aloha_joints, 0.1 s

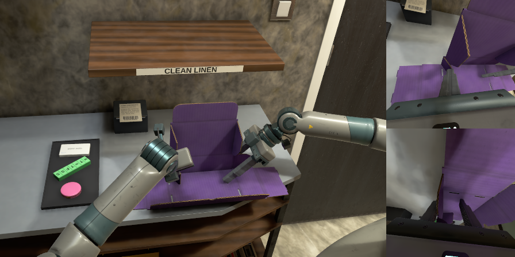R joints 70 44 -79 97 -86 49 -30, 666 -100 20, 19 65 -74, -96 27 -2, 57. L joints 56 33 -56 113 49 -76 57, 678 67 65, 52 -40 -76, -23 -92 33, 0. Torso joints 665. Base. Camera -70 409 827, 72 -37 -59, -42 -90 6
[0.974, 0.576, -0.972, 1.969, 0.848, -1.323, 1.003, 0.00, 1.218, 0.764, -1.386, 1.693, -1.500, 0.863, -0.527, 0.44, 0.665, 0.000, 0.000, 0.000]

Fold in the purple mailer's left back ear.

[1.089, 0.602, -0.961, 1.957, 1.078, -1.493, 0.952, 0.00, 1.208, 0.757, -1.406, 1.693, -1.543, 0.851, -0.513, 0.44, 0.664, 0.000, 0.000, 0.000]
